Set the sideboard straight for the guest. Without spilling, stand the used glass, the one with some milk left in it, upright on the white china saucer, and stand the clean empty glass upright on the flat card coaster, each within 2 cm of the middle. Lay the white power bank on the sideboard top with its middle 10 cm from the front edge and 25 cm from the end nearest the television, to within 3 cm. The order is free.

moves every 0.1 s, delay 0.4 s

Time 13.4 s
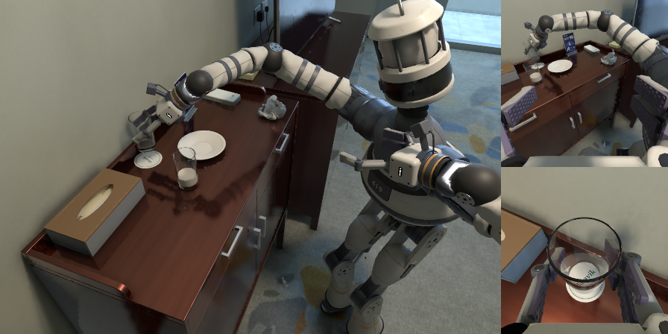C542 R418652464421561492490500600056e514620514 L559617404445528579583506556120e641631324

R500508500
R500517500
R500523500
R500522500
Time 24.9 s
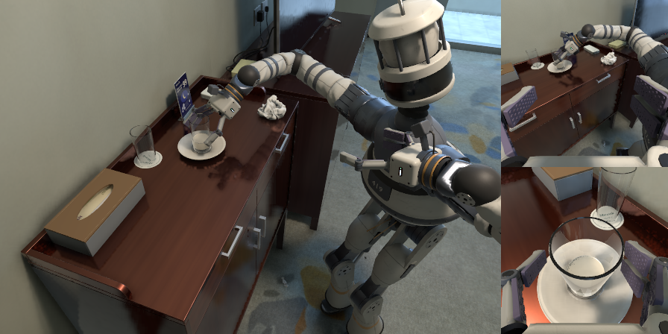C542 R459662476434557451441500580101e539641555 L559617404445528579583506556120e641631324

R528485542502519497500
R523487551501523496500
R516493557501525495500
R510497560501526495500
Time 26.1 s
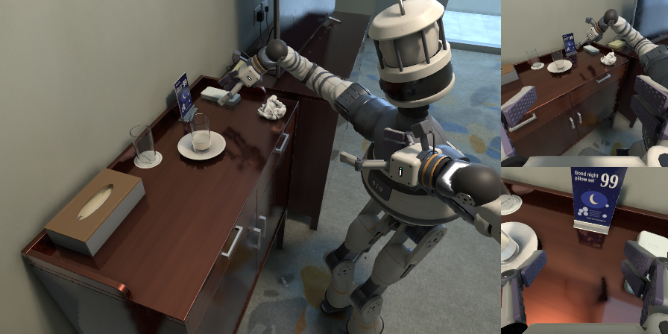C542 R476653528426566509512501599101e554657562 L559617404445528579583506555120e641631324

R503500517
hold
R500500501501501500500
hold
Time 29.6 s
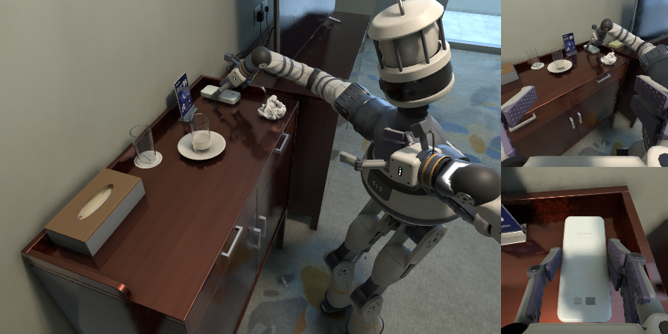C542 R471666554436570532545500589063e557660562 L559617404445528579583506556120e641631324

hold
hold
hold
R502498491500501500500
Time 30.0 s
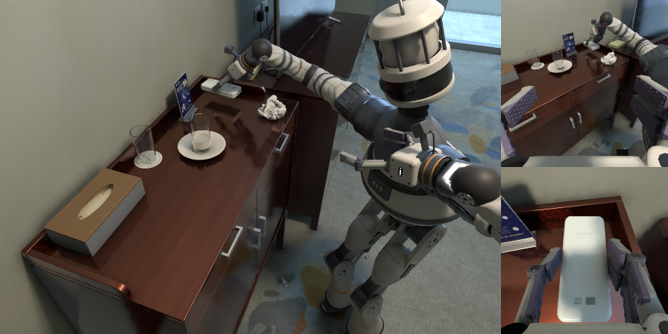C542 R472661552438570534548500588063e555658562 L559617404445528579583506556120e641631324

R505497480500503500500
R508497467500505500500
R511499457500507500500
R513500451500508499500
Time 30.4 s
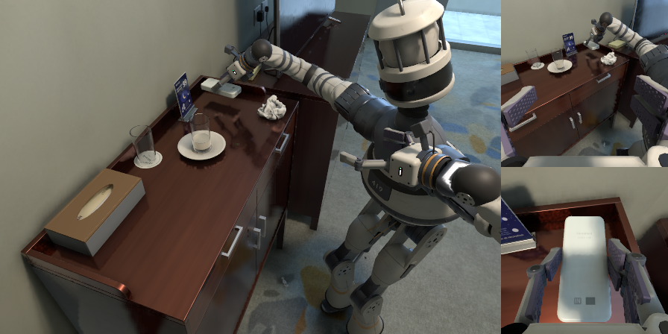C542 R472661552438570535549500587063e555658562 L559617404445528579583506556120e641631324

R514501449500508499500
R514501454499507500500
R514501461499506500500
R516500465499505499500e482463484 Le500500501
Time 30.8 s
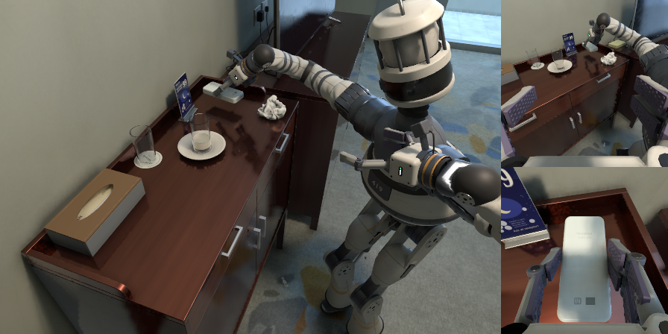C542 R476660538440569540556500583063e547649560 L559617404445528579583506556120e641631324

R522499462500506499500e482453478
R529498460500508500500e483446471
R533501460500509500500e483448465
R532504465499509499500e485456463
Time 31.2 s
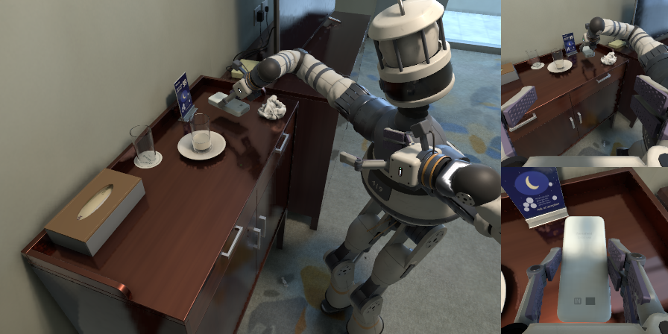C542 R482661521445570546564500577063e538636554 L559617404445528579583506556120e641631324

R524509474499507499500
R515511484500505499500
R507509493
hold
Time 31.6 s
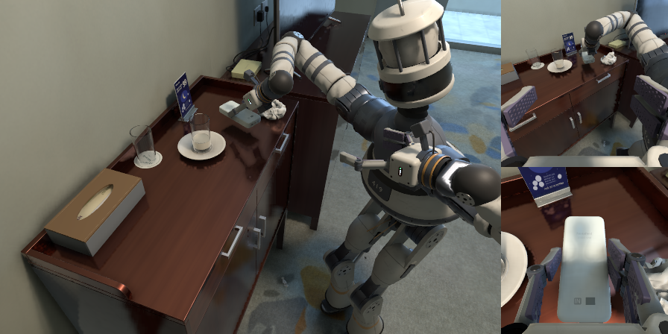C542 R493661505450569552572500570063e531615540 L559618404445528579583506555120e641631324

hold
hold
hold
R500507499
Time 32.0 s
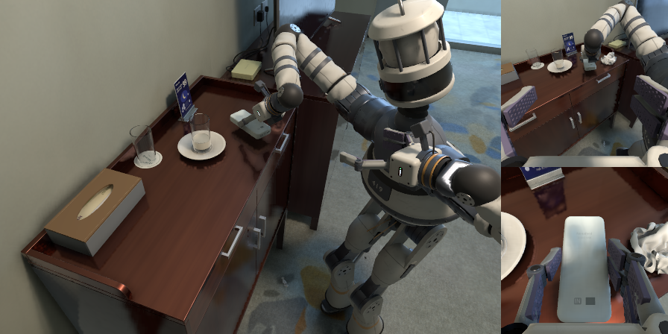C542 R499665499453570555576500565063e528612534 L559618404445528579583506556120e641631324

R500513499
R500514500500500500500
R501510500
R501505500
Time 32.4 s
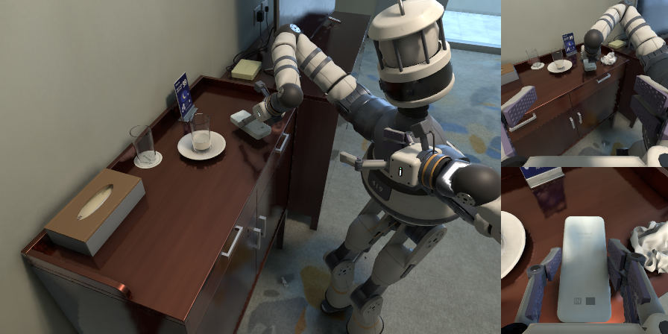C542 R499665499454570554576500565063e528612534 L559617404445528579583506556120e641631324

hold
hold
R500500500500500500526
hold
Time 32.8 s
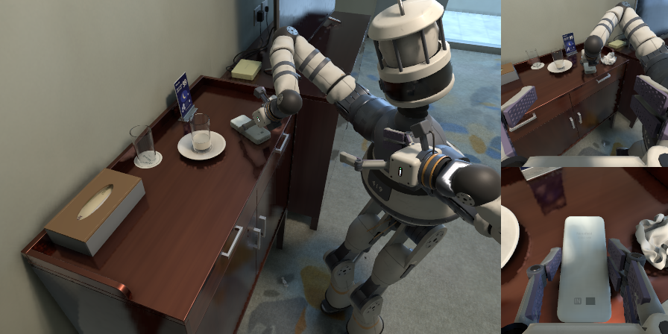C542 R499670500454570554576500565063e526614534 L559617404445528579583506556120e641631324

hold
hold
hold
hold
R501497499
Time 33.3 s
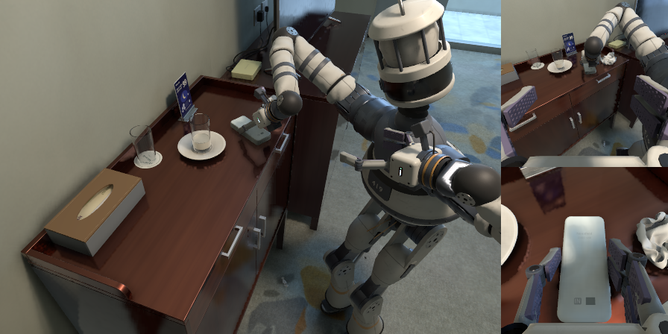C542 R499671499454570554576500565082e526614534 L559617404445528579583506556120e641631324

R503490496
R506479493
R509468489
R511461486e515469488
R512457484e519465485
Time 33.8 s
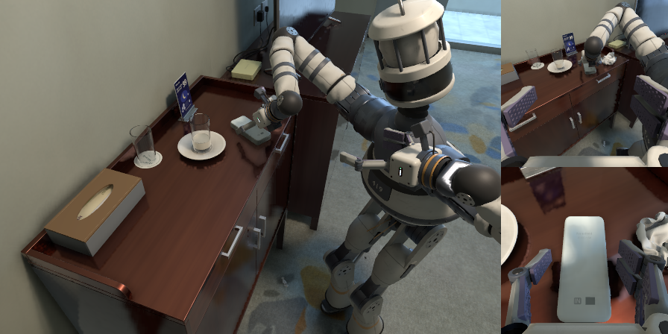C542 R499670499454570554576500565089e527613533 L559618404445528579583506556120e641631324

R514456483
R514458483
R512465485e515478486
R509475489e514482489
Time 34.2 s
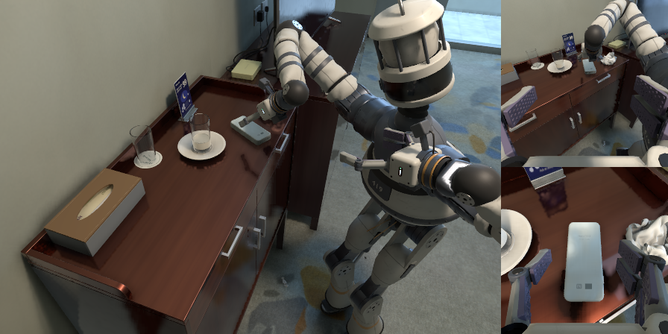C542 R503657495453570554576500565089e532602529 L559618404445528579583506555120e641631324

R506485493e510488493
R502493497
hold
hold
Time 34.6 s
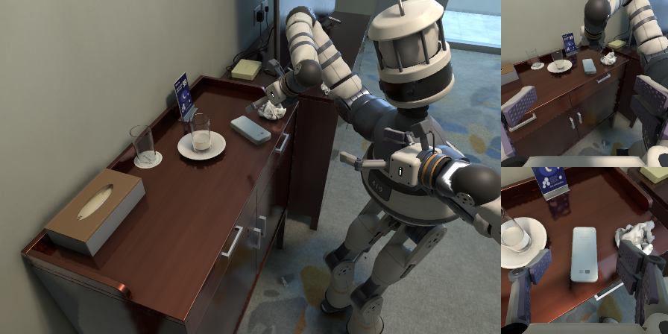C542 R509641488453570554576500565089e538593524 L559618404445528579583506555120e641631324

hold
hold
hold
hold
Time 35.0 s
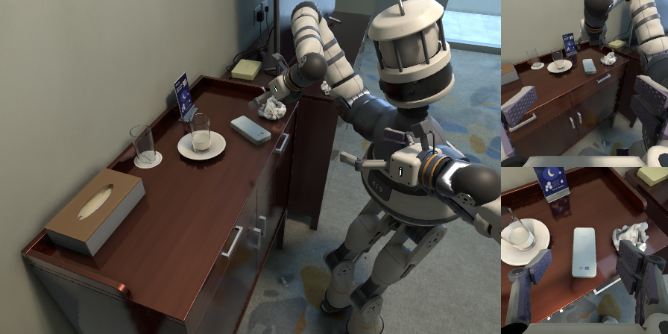C542 R510638487454570554576500565089e539592523 L559618404445528579583506556120e641631324

hold
hold
hold
hold
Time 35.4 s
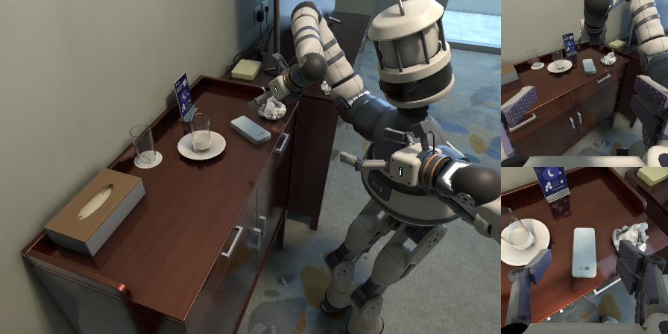C542 R510638487454570554576500565089e539592523 L559617404445528579583506556120e641631324

hold
hold
hold
hold
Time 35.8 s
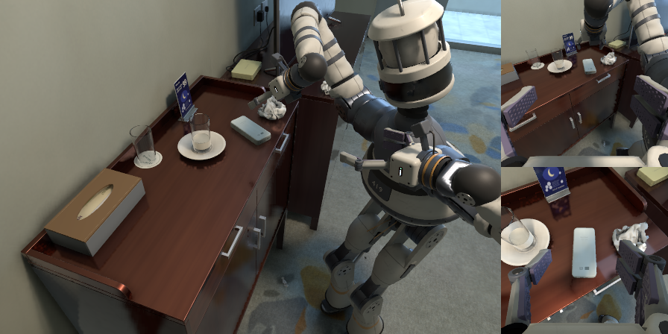C542 R510638487454570554576500565089e539592523 L559617404445528579583506556120e641631324

done
